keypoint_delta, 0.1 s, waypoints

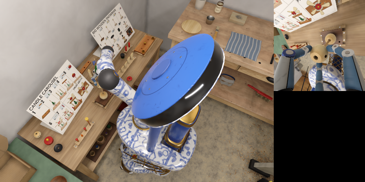R -242 1082 704, -28 91 -30, 89 37 26, 45, tips 0 -31 146, 27 15 146, -27 15 145. Base. Camera 1281, 0 86 51, 100 0 0

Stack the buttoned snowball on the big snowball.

R500511500513507504488495497t500512496i485492494m513492495 B500500500
